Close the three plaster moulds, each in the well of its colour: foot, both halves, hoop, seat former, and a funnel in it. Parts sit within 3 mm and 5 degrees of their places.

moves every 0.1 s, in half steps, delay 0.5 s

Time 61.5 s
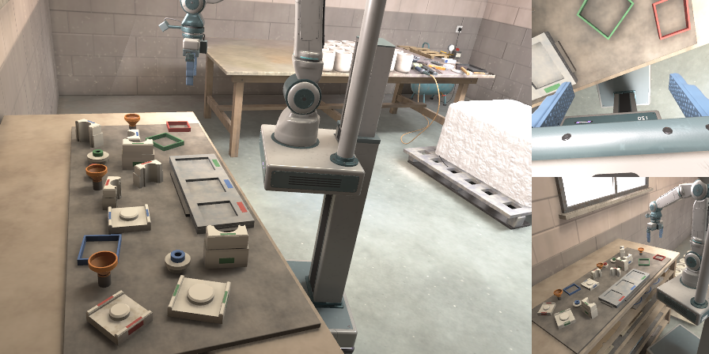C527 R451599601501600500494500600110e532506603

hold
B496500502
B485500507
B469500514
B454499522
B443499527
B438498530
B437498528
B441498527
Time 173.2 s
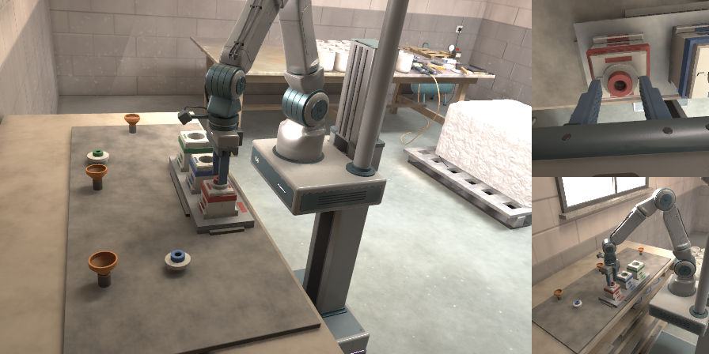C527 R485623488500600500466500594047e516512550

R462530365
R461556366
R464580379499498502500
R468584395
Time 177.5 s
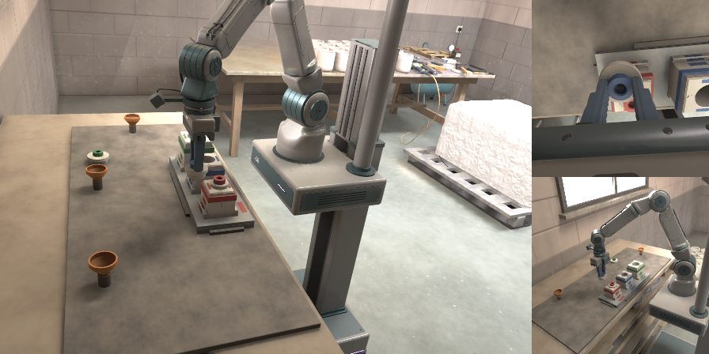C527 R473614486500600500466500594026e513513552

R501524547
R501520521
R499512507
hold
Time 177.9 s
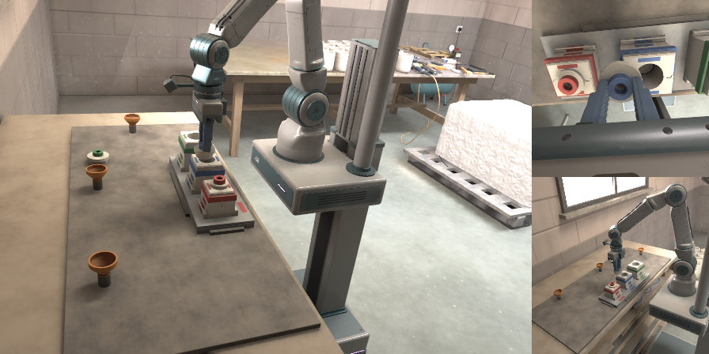C527 R475614509500600500466500594026e523508562

R500500500
hold
hold
R500506500
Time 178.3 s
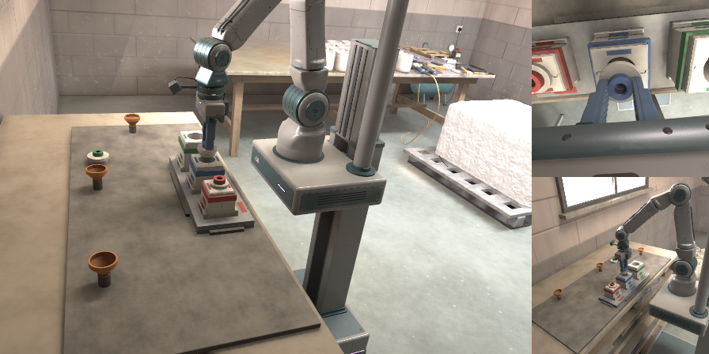C527 R475619517500600501466499594026e526507565

R499512502
R499516502
R500516500
R500514500
R500512500
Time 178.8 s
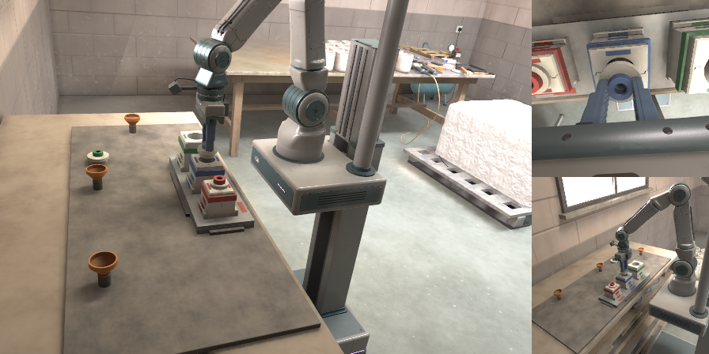C527 R475619517500600501466499594026e526507565

R500512500
R500512500
R500510500
R500506500
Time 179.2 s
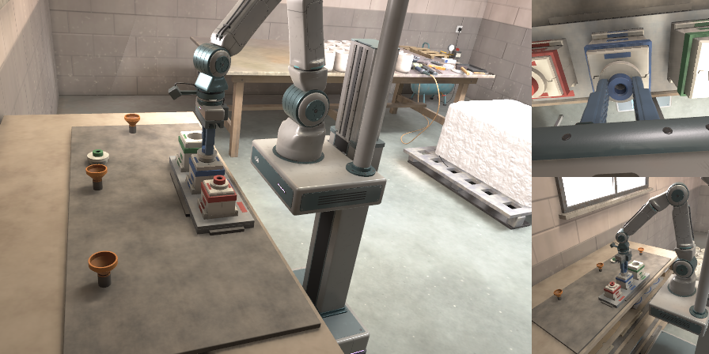C527 R475622518500600501466499594026e524508564

R502504501
hold
hold
R500504500500500500515
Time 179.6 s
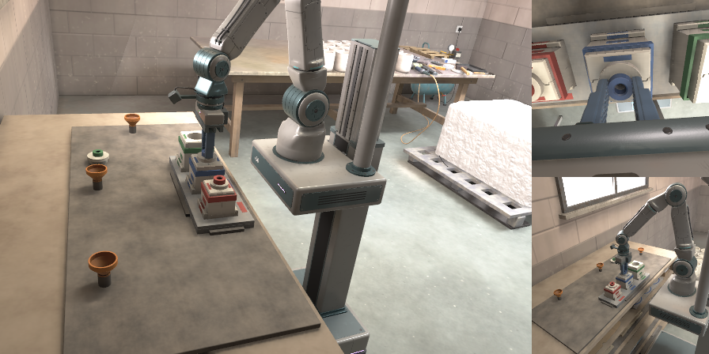C527 R475625518500600501466499594026e522508563

hold
R500502500
hold
hold
hold
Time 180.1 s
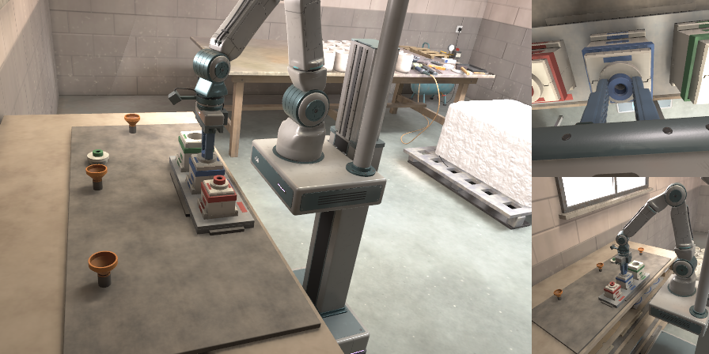C527 R475625518500600501466500594028e522508563

R500488500
R499476502
R495462503
R485460506500500500506
R459472516
R432488525
R403498535
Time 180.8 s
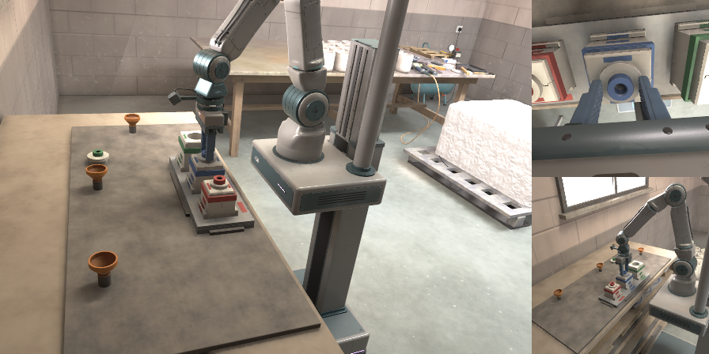C527 R475624517500600500466500594041e524508564

R385500544
R377500548
R375502548
R376502547
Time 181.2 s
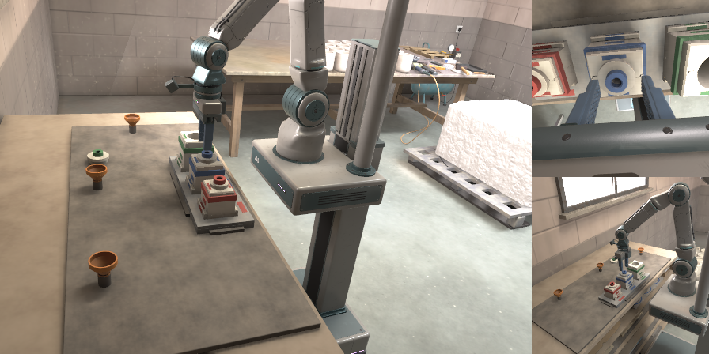C527 R472618519500600500466500594047e525507565

R376502547
R376510547e413540510
R376526547
R376552547
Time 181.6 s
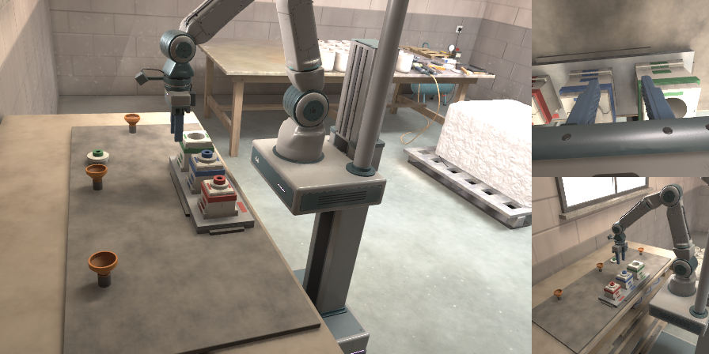C527 R447617528501600500466500594047e509512564

R380574545
R394586541
R411582534
R441558522
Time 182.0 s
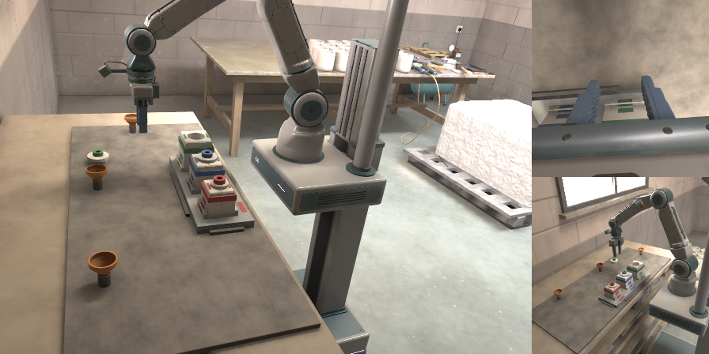C527 R425618536501600500466500594047e496517564

R467534509
R488512503500498503500
R497504500
hold
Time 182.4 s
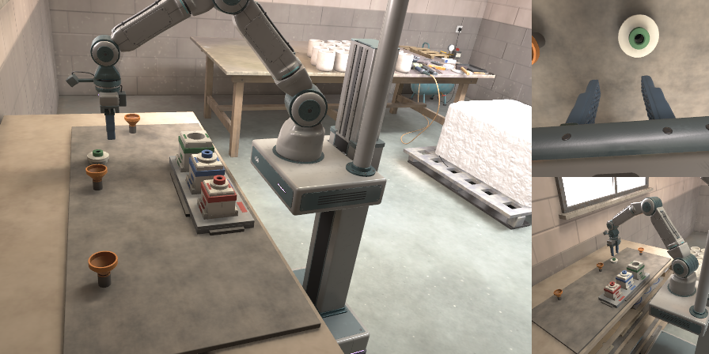C527 R402631545501600500466500594047e476531566

hold
hold
R500510497
R498522496
